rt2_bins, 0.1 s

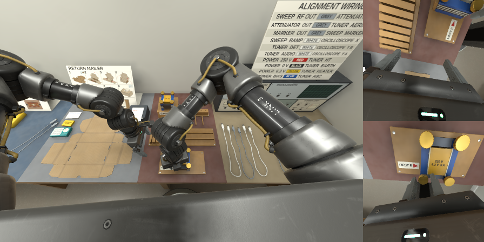R 293 10 90, 0 0 -100, 22 -98 0, 34. L 404 151 123, -2 -21 -98, -100 8 0, 110. Base. Head -4 54. Camera 123 -6 687, 58 -4 -81, -8 -100 0

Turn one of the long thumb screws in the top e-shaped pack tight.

0 128 128 128 128 128 129 221 128 128 128 128 128 128 0 128 128 128 128 128
